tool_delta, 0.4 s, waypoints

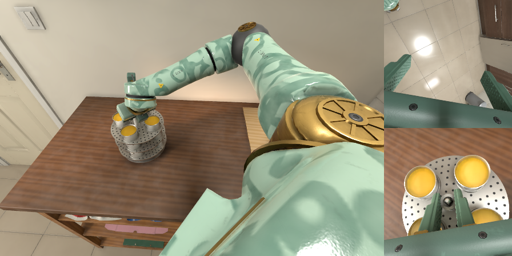R -207 431 484, -36 78 50, 81 0 59, 20. L -374 285 -63, -13 86 -50, -55 -48 -68, 110. Base. Head -53 46. Camera 613, 0 72 70, 100 0 0

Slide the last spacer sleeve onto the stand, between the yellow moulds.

R500500501500500500516 L499500500
